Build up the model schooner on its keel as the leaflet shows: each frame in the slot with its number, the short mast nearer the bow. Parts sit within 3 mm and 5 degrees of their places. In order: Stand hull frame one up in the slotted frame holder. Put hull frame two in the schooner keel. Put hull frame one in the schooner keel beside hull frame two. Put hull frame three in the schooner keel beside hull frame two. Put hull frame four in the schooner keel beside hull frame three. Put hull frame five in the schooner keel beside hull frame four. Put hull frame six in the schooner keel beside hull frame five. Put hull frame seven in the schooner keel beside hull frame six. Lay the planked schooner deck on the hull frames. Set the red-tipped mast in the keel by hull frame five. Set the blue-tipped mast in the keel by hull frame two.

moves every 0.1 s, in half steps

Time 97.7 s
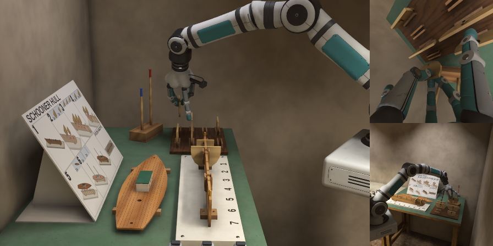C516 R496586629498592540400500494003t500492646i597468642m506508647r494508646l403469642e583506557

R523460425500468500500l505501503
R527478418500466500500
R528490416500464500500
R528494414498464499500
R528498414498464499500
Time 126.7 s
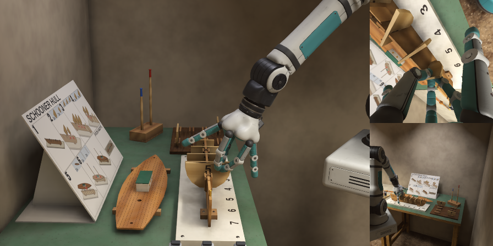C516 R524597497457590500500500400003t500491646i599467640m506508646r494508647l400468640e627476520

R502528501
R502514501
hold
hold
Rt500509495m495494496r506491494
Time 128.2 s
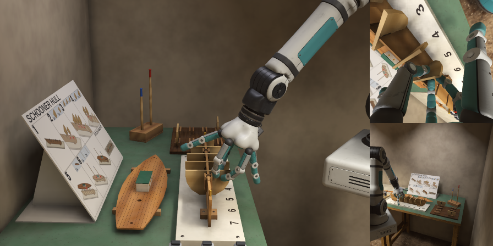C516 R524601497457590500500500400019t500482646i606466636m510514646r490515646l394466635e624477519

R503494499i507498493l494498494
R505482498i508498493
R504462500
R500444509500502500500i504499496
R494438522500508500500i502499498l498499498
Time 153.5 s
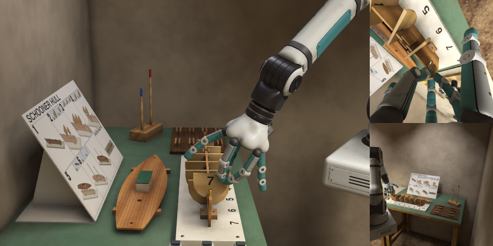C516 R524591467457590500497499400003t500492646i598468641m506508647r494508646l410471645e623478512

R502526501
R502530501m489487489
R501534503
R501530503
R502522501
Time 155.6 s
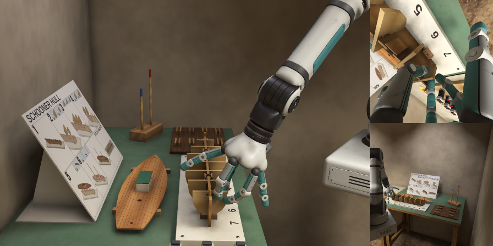C516 R524601467457590500497499400019t500482646i608465634m510514647r490514647l395466636e618480509

R502498501i505498496l493497494
R504494500
Rl497499497
R503496499
hold
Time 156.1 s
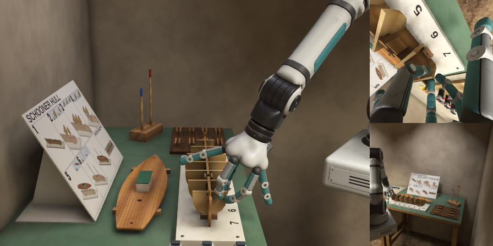C516 R524600467457590500497499400019t500482646i611464631m510514647r490514647l388463630e618480509

R502498501
hold
hold
R502494501
R502484501e496488498
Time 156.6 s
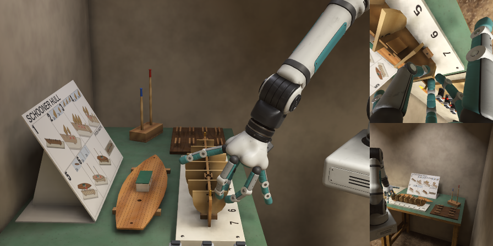C516 R524600467457590500497499400019t500482646i611464631m510514647r490514647l388463629e618480510

R500472500e496474498
R499464502e495464497
R501456503e498460499
R502446501e504456502
R502446501e504456502
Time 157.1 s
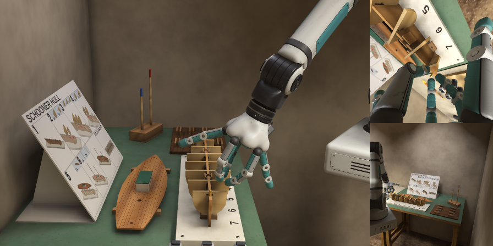C516 R524588467457590500497499400019t500482646i611464631m510514647r490514647l388463629e619470510

R502454501e498458499
R502458501e496458498
R502456501e496458498
R501454503e498458499
R501458503e496460498
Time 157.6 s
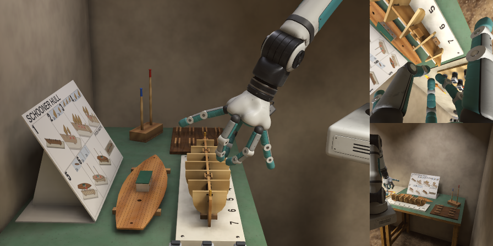C516 R524578467457590500497499400019t500482646i611464631m510514647r490514647l388463629e619458510

R502458501e496460498
R502456501e498458499
R502454501e498458499
R501456503e496458498
R502458501e496458498
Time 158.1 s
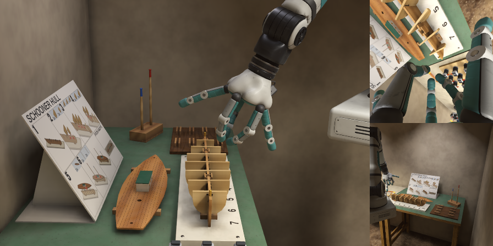C516 R524565467457590500497499400019t500482646i611464631m510514647r490514647l388463629e619447510

R502458501e496458498
R502458501e496458498
R501456503e496458498
R501456503e498458499
R502458501e496460498
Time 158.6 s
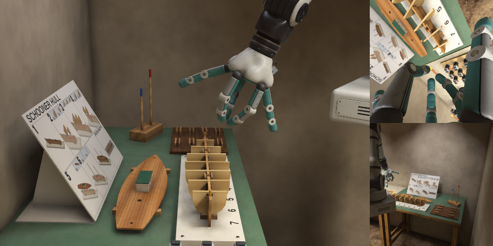C516 R524554467457590500497499400019t500482646i611464631m510514647r490514647l388463629e619436510

R502466501e492462494
R502478501e492472494
hold
hold
hold
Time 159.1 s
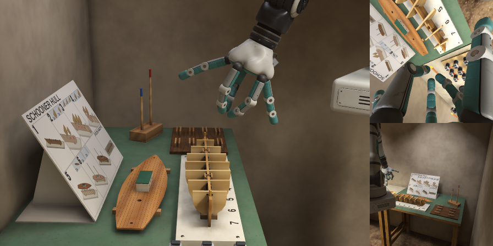C516 R524551467457590501497499400019t500482646i611464631m510514647r490514647l388463629e618430509

hold
hold
R492498512496508498500t500498500m501502500r499502500
R480498524493518497500t500495500m503505500r497505500
R469498534490526498500t500491500m505507500r495507500
R465498539490532498500t500490500m507509500r493509500
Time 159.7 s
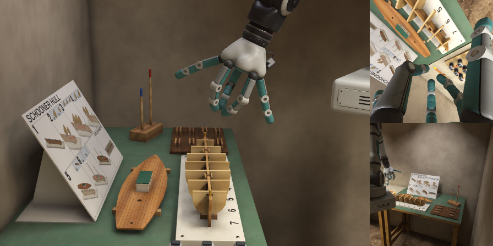C516 R520551471459591501486495401028t500478646i611464631m513518646r487518646l388463629e616431510

R461498542488534497500t500489500m507509500r493509500
R461498542488534497500
R461496542488536497500
R461498542488536497500
R461496542488534497500
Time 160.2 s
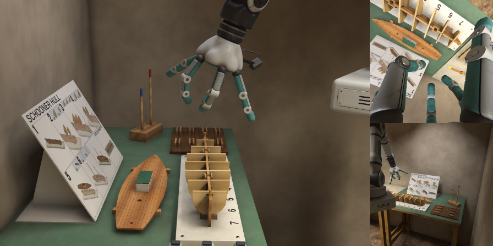C516 R509551481463593504455486412050t500467646i611464631m519526646r481526646l388463629e609433511

R461498542488534497500
R461496542488536497500
R461498542488536497500
R461498542488534497500
R463498542488534497500
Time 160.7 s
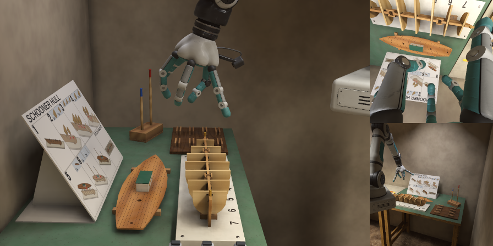C516 R498551492468595505429479433050t500467646i611464631m519526646r481526646l388463629e601436513

R462496540488534497500
R462498540488534497500
R461498542490534498500
R463502542490536498500
R464510541488536497500
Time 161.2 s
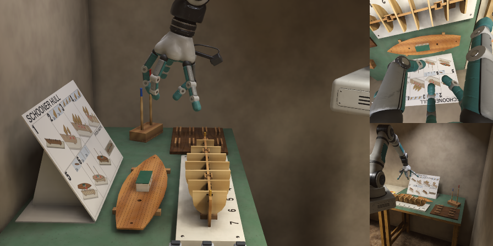C516 R488551502472596504412476458050t500467646i611464631m519526646r481526646l387463629e593441516

R462522540487534499500
R462542540487534499500
R464562541488534497500
R469580534490528498500
R477592527494522499500
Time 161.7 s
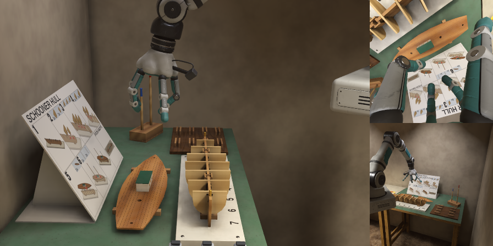C516 R477565513477597501403477493050t500467646i611464631m519526646r480526646l387463629e579451520

R485598519496516500500
R492600514496512500500
R496602509
R497600505499504502500
R501582503
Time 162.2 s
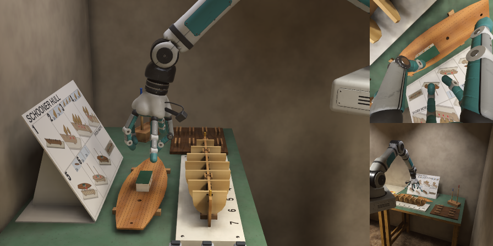C516 R474592517477597501403477504050t500467646i611464631m519526646r480526646l387463629e567466521

R502558501
R504528502
R504506502500500500500
hold
R503498499
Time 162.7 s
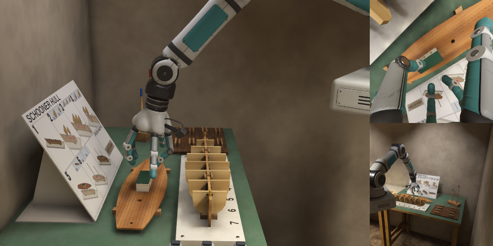C516 R474600517477597501403477504050t500467646i611464631m519526646r480526646l387463629e564471521

R503498499
hold
R503496499
R503496499
R503496499
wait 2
R503518499
